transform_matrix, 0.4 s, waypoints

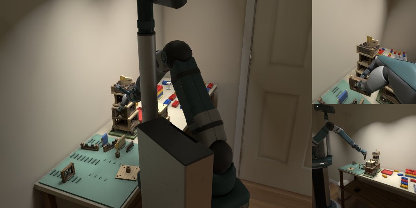R 66 668 233, -45 43 -79, 67 74 2, 1, tips 15 34 124, 16 56 126, 7 45 63. Base. Camera -525 -617 931, 47 76 -44, 84 -54 -3
matrix: -0.591 0.673 -0.445 0.066 0.521 0.740 0.426 0.668 0.616 0.019 -0.788 0.233; gripper: 0.001; thumb: 0.015 0.034 0.124; index: 0.016 0.056 0.126; middle: 0.007 0.045 0.063
base: 0.000 0.000 0.000

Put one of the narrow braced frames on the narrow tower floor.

matrix: -0.525 0.757 -0.389 0.149 0.594 0.653 0.470 0.667 0.610 0.016 -0.792 0.276; gripper: 0.000; thumb: 0.017 0.044 0.121; index: 0.017 0.047 0.123
